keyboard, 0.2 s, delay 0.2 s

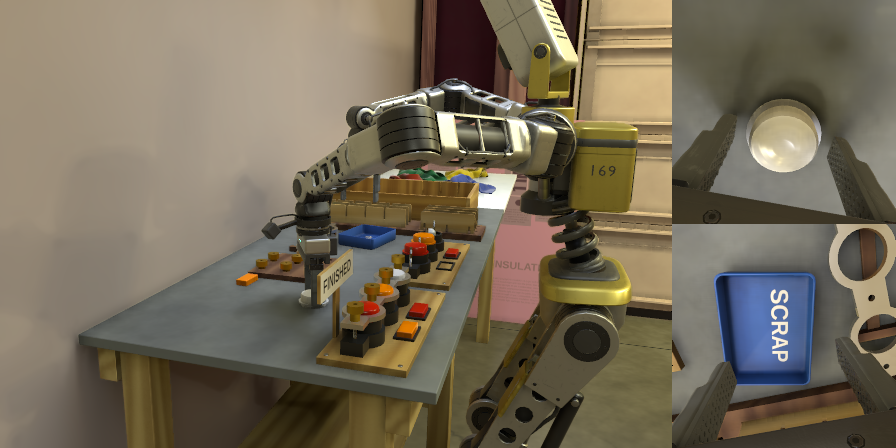R 64 290 1606, 0 100 0, -95 0 32, 79. L -42 393 1121, 0 100 0, -19 0 98, 72. Base. Camera 417, 0 22 97, 100 0 0

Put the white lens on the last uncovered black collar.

L> r1 x27
